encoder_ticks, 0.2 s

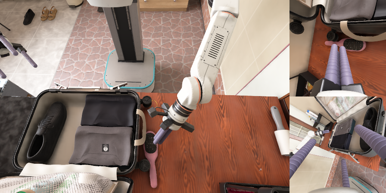R joints 168 64 -12 122 56 -29 57, 597 -273 1033, 63 72 -29, 73 -68 -10, 116. L joints 91 49 74 71 108 42 -76, 828 280 886, 51 -46 -73, -85 -40 -35, 9. Torso joints 705. Camera 943 268 1488, -45 -7 -89, -6 100 -5
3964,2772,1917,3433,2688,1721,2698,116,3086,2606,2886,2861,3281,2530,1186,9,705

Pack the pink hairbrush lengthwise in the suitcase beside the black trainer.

3962,2771,1918,3433,2688,1721,2698,116,3077,2599,2887,2855,3283,2521,1187,1,705
